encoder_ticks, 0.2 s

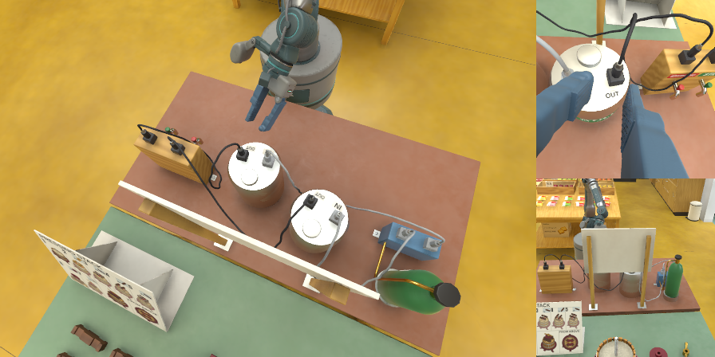R joints -9 -4 131 -61 33 -92, 509 -43 327, 59 -39 -71, -53 -85 3, 38. Torso joints 120. Base. Camera 889 150 980, -31 -16 -94, -23 97 -9
1944,2001,3533,1348,2421,999,38,120,0,0,2048

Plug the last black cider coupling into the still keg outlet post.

1888,1926,3527,1443,2505,923,38,120,0,0,2048
